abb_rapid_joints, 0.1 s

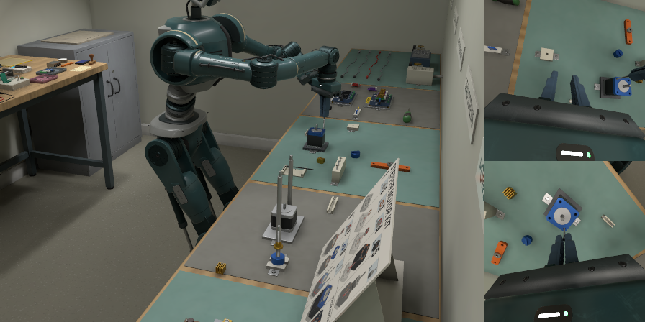R joints 86 6 -85 70 -95 92 -166, 511 20 128, 0 1 -100, -76 64 1, 5. L joints 47 54 -51 132 -143 85 57, 473 198 148, 67 -6 -74, -10 -100 0, 26. Torso joints 420. Base. Camera 820 -1769 714, -30 87 -40, 94 33 0
T_ROB_R: MoveAbsJ [86.1,6.0,-85.3,69.8,-94.7,92.3,-166.4], vmax, fine, tool0;
T_ROB_R: g_MoveTo 5.2;
T_ROB_L: MoveAbsJ [47.1,53.6,-50.9,131.6,-143.2,84.9,57.2], vmax, fine, tool0;
T_ROB_L: g_MoveTo 26.1;
Set_torso [420.3];
Set_base [0.0,0.0,0.0];

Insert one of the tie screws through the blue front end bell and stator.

T_ROB_R: MoveAbsJ [85.2,6.1,-85.8,69.7,-95.3,91.3,-166.4], vmax, fine, tool0;
T_ROB_R: g_MoveTo 0.0;
